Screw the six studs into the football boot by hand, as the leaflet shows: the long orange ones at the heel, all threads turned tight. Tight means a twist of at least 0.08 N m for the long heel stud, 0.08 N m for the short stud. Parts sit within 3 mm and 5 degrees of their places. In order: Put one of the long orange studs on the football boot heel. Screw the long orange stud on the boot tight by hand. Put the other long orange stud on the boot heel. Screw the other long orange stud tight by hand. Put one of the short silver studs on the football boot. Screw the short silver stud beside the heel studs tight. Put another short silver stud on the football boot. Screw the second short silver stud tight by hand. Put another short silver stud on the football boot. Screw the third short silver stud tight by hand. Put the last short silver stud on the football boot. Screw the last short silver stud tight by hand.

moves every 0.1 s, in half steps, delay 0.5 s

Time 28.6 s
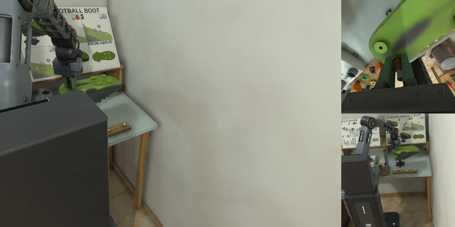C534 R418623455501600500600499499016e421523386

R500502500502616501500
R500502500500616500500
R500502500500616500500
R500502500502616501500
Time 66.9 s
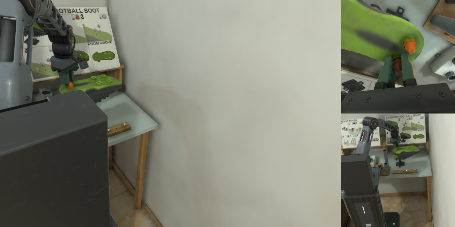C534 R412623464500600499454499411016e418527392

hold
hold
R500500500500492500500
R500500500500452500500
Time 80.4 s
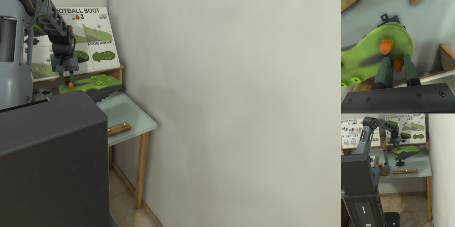C534 R412623464500600499415500448024e418528393

R500498500500390500500
R500498500500392500500
R500500500500390500500
R500500500500390500500
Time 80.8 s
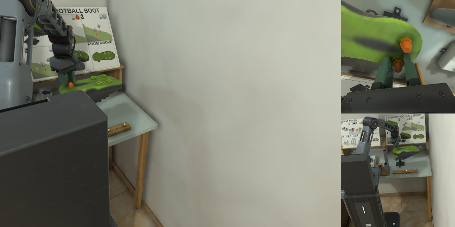C534 R412623464501600499477499403024e418528393

R500500500498390499500
R500500500498390499500
R500500500500392500500
R500500500500392500500
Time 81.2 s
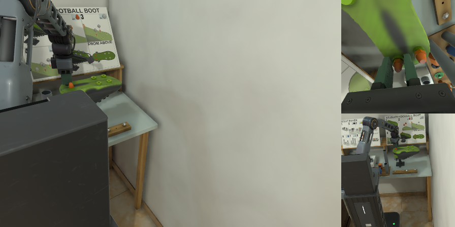C534 R412623464500600500553499415024e418527392

R500500500500390500500
R500500500500390500500
R500500500500390500500
R500500500500390500500
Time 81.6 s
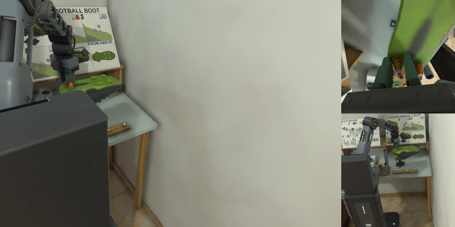C534 R412623464501600499595499469024e418528393

R500500500500394500500
R500500500500410500500
R500500500500430500486
R500500500500460500500
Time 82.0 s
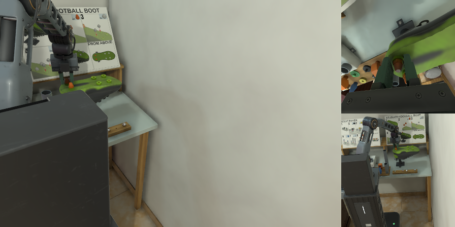C534 R412623464500600499589500545024e418528392

R500500500500484500500
hold
hold
hold
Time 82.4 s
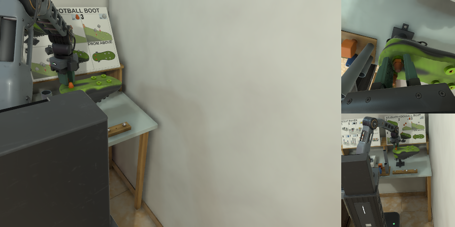C534 R412623464500600499530501595024e418528392

hold
R500500500500500500490
hold
hold
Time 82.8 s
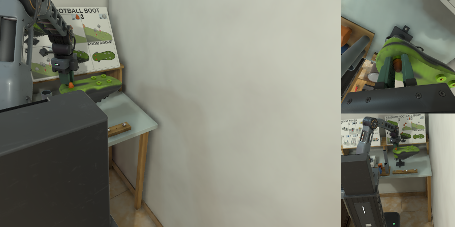C534 R412623464500600499518501598016e418528392

R500500500500544500500
R500500500500586500500
R500500500500606500500
R500500500500606500500
R500500500500608500500
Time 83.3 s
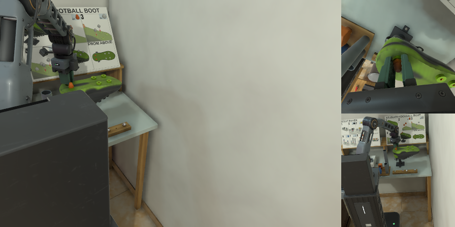C534 R412623464500600499518501598016e418528392

R500500500500608500500
R500500500500606500500
R500500500500606500500
R500500500500608500500
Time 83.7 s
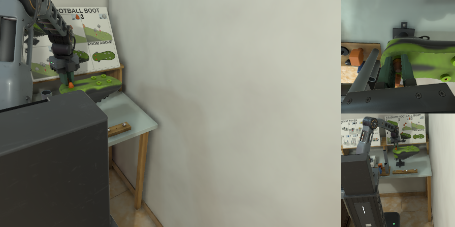C534 R412623464500600499576500565016e418528392

R500500500500608500500
R500500500500606500500
R500500500500606500500
R500500500500608500500
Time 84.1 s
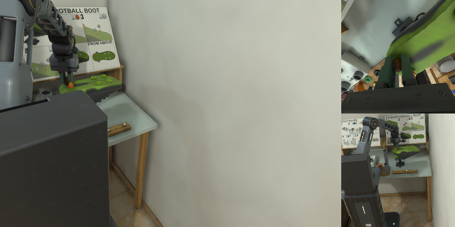C534 R412623464500600499600500494016e418528393

R500500500500608500500
R500500500500608500500
R500500500500608500500
R500500500500606500500
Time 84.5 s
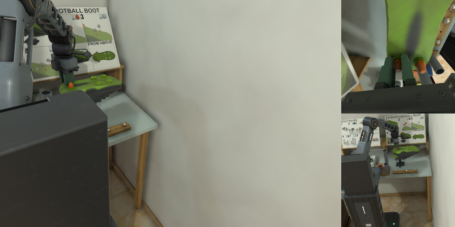C534 R412623464500600499567499426016e418528393

R500500500500604500500
R500500500501596498500
R500500500501584498500
R500500500500566500500
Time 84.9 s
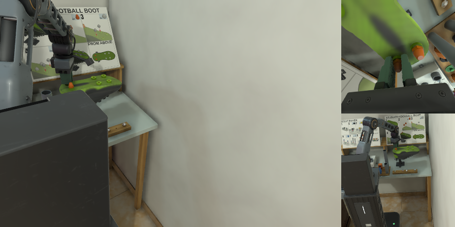C534 R412623464500600499496499400016e418528393

R500500500502550501500
R500500500502530501500
hold
hold
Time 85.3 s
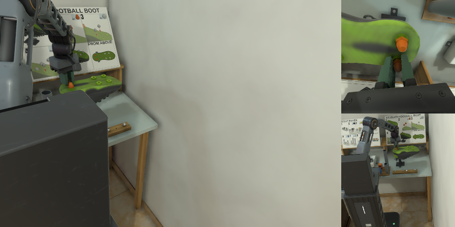C534 R412623464501600499434500425016e418528393

R500500500498500499510
R500500500498500499507
hold
hold
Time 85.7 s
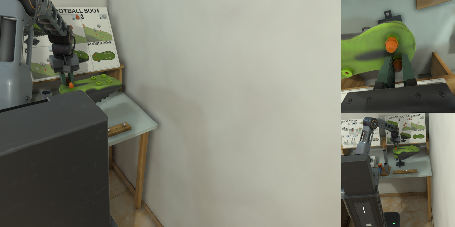C534 R412623464500600500419500442017e418528392

hold
hold
hold
hold
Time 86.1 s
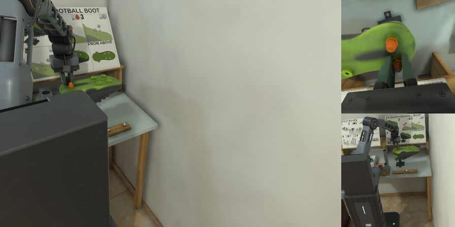C534 R412623464501600499419500442021e418528393

R500492500
R501482498500492500504
R505466489502466501500
R512460478500438500500
R522468465500416500500
R527486454500404500500
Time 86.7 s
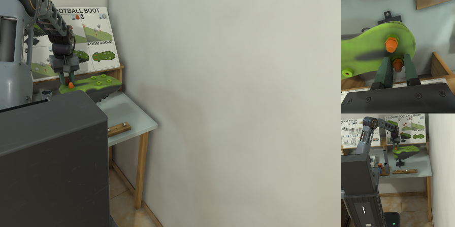C534 R412623464501600499419500442024e418528393

R529498448500398500500
R528500450498398499500
R527500454498398499500
R527500455498396499500
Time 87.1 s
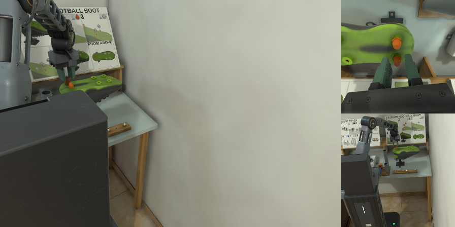C534 R414616460501600499447500415028e420524386

R527500455500396500500
R525500455500396500500
R525500455500396500500
R527500455498396499500
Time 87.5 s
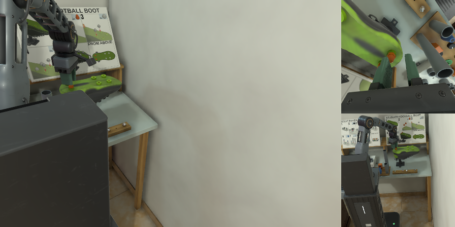C534 R420616449500600499517499402028e422520378

R527500454499398498500
R527506454501398498500
R525520455500398500500
R523536461498400499500
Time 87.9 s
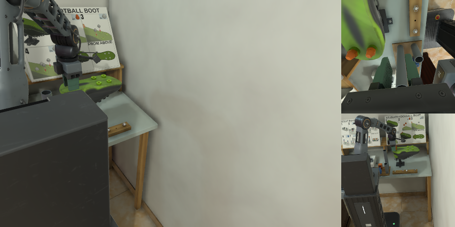C534 R425616440500600500580500440028e423517370

R515560475498408499500
R508582488498422499500
R501602496500454500500
R500612500501482498500
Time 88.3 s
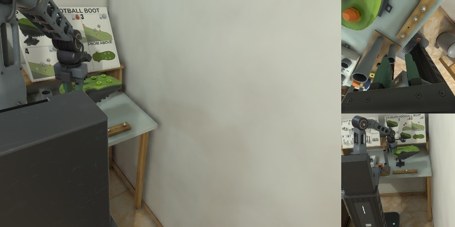C534 R430616431500600500600500500028e424515364

R500612500
R499602502
R499576502
R500548500
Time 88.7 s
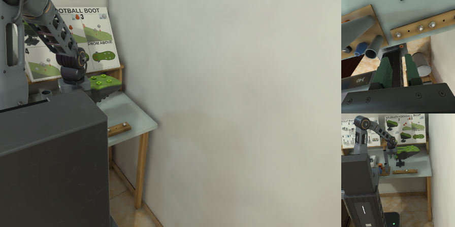C534 R433630427500600499582501557028e425516369

R500520500
R500506500
hold
hold
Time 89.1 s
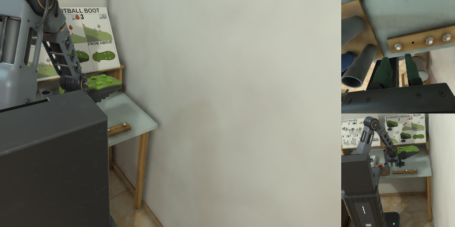C534 R433652426501600499580500560028e428525388

R500510500
R501520498
R501530498
R500534500
R500534500
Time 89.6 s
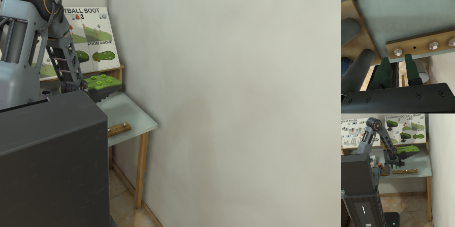C534 R433657426501600499580500560028e428528394

R500532500498500499481
R500524500
R500514500500500500500
R500506500
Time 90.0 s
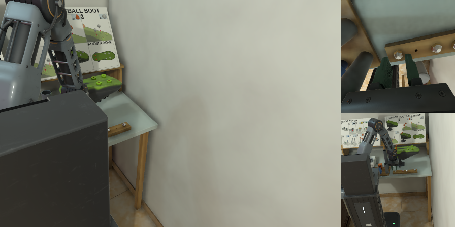C534 R433662426501600499580500560028e429532398

hold
hold
hold
hold
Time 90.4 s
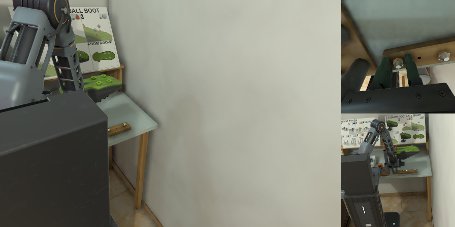C534 R433667426501600498580500560028e429536402

R500500500500500500493
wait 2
R500494500
R500486500
R500470500
R500450500
R500422500
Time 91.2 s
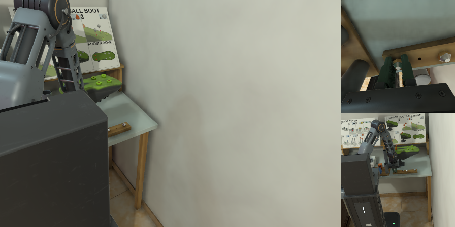C534 R433668426501600499580500560016e429536403

R500400500
R500388500
R500384500
R499384502499496502500
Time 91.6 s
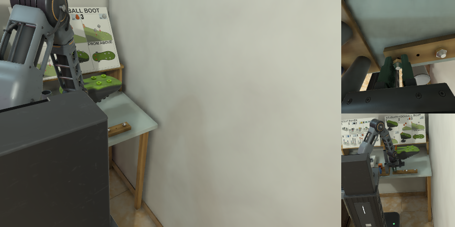C534 R433663426501600499580500560016e429534400

R500386506499486502500
R504398522498458499500
R508414539498430499500
R509438556498414499500
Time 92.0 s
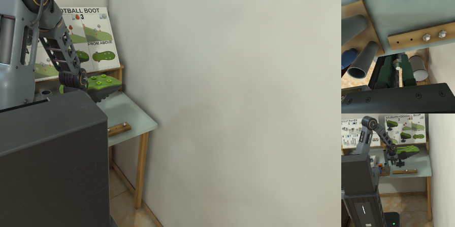C534 R433639426501600499580500560016e426520378

R513460568498408499500
R515480575500404500500
R517492575499404502500
R515498573499404502500
